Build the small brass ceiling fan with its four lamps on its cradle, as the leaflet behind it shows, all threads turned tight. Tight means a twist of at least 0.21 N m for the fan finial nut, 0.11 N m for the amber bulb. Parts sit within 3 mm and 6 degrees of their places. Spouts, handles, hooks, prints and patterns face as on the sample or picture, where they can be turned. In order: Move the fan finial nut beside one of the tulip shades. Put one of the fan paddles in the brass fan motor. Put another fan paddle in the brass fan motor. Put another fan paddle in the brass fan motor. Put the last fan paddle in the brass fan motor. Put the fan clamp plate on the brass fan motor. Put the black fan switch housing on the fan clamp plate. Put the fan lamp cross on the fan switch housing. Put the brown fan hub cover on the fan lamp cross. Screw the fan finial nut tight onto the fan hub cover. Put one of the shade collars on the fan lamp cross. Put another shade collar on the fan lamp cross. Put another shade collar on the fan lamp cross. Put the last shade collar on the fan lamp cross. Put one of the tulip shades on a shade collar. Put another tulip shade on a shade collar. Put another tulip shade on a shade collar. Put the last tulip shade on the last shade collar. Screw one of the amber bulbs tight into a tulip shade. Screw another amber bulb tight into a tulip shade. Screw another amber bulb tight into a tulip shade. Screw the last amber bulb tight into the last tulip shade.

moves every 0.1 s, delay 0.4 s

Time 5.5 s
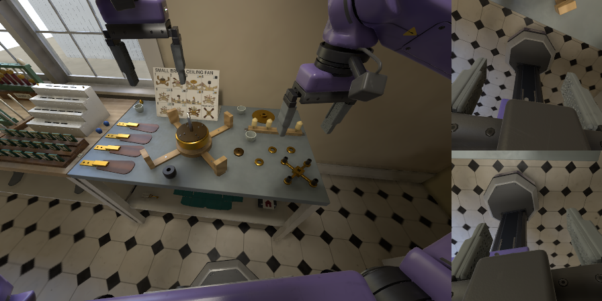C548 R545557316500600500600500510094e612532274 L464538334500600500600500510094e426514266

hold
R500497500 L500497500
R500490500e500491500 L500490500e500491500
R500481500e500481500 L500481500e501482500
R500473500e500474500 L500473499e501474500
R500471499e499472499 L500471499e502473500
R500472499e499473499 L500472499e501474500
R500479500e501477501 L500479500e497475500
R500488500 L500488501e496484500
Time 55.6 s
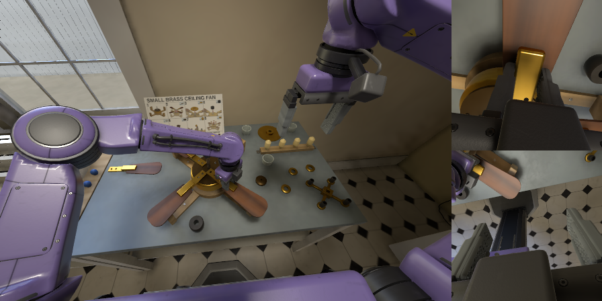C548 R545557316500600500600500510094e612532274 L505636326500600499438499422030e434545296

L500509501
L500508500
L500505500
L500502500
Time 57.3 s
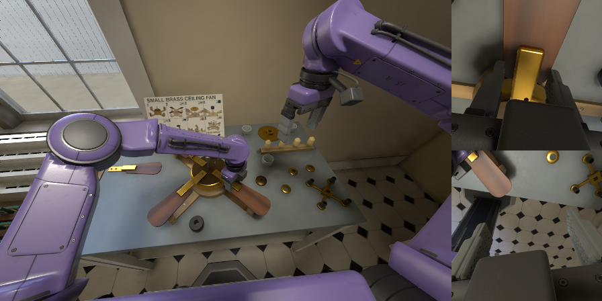C548 R551573331505600492585500552084e611543286 L509641329500600500438500422052e439550298

R521549552498459492500e486536523 L421499500500489500500e439494476
R521549553499459491500e487544521 L420500499499489501500e440498472
R521549553500459491500e487549518 L420501498499489501500e443501469
R521549554502459491500e488551514 L420502499499489501500e446504466
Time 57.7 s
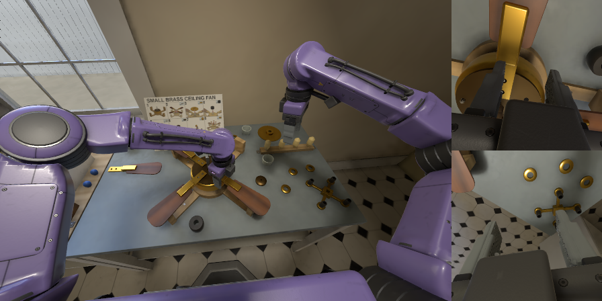C548 R558591349517598490550501586069e606552295 L495634329500600500443500418052e426544294

R520548554503459491500e489549509 L420504499499489501500e448508463
R520548554504459491500 L420507499500489501500
R519548555505459492500 L421510499500489501500
R518546554506460493500 L421513499500489501500
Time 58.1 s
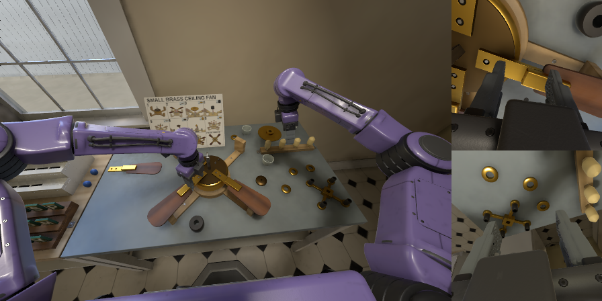C548 R566608367530595498503501600069e601566303 L467634328501600500455501411052e405543284

R515543551506462493500 L421514499499489501500e466522464
R512534541506470495500 L421515500499489501500e469525464
R508523529505478496500 L420515500500489501500
R504511516 L420516499500489501500
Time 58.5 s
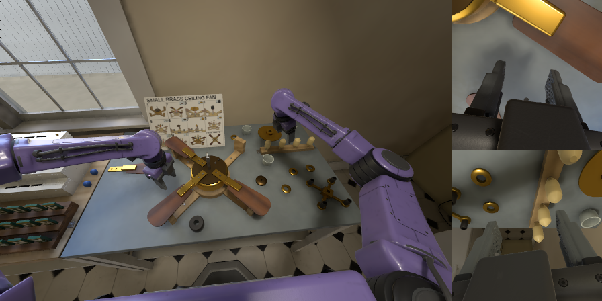C548 R572625386535592517455501589069e597581306 L440636328501600501467501406052e388546271

R501503507 L420515498500489501500
L420515498500489501500
R500499501501499500500 L420515499500490501500
L422515499499490501500e494515490
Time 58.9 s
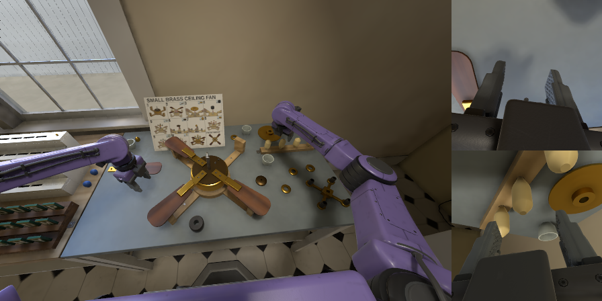C548 R577639401531589534425501566069e595588306 L412640327501600500480500402052e377554257

L426515499499490501500e496514495
L440511499500492501500e498510500
L456508499500494501500
L476504500
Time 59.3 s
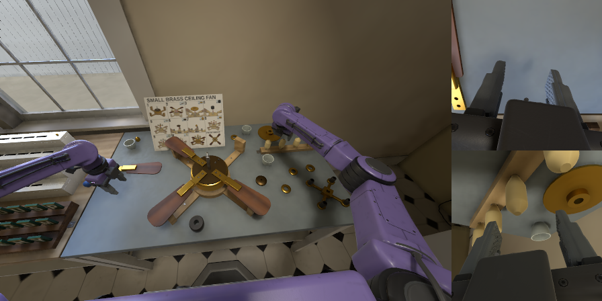C548 R577640403530588537422500563069e595588306 L385646327501600500493501400052e372561249

hold
hold
hold
hold
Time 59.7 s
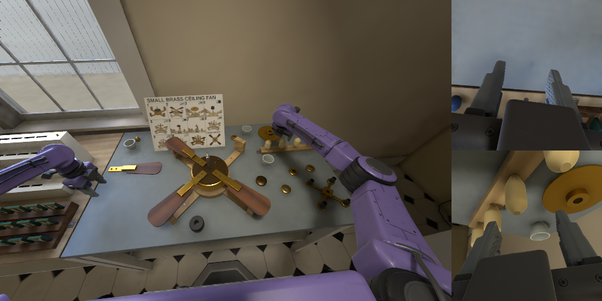C548 R577640403530588538422500562069e596588306 L363650326501600500503500400052e371565248

B501500500
B509500500
B523500500
B539500500
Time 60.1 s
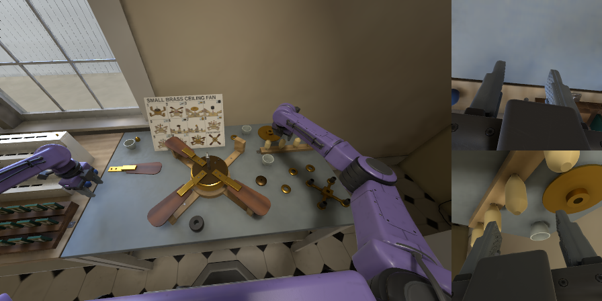C548 R577640403530588538422500562069e595588306 L361650326500600500504500400052e371565249

B551500500
B559500500
B560500501
B554500501
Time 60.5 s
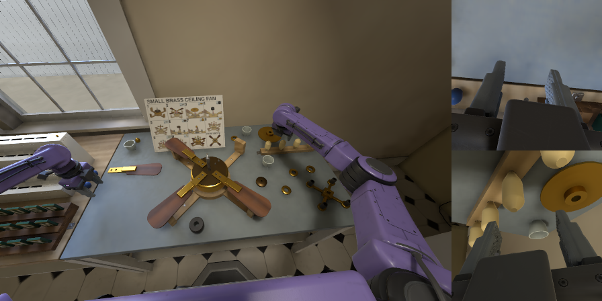C548 R577639404530587538422500562069e595588308 L360650327500600500504500400052e371565251

R500498498 L500499498 B543500501
B529500500
hold
hold
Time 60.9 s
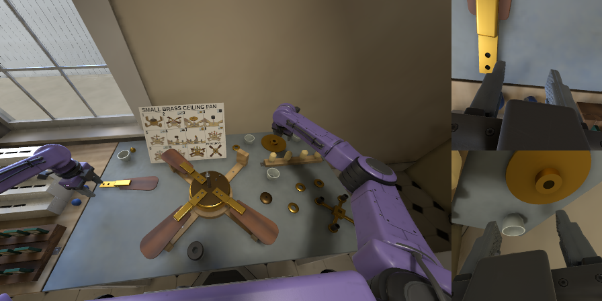C548 R577640403530588538422500562069e595588308 L361651326500600500504500400052e371565251

hold
hold
hold
hold
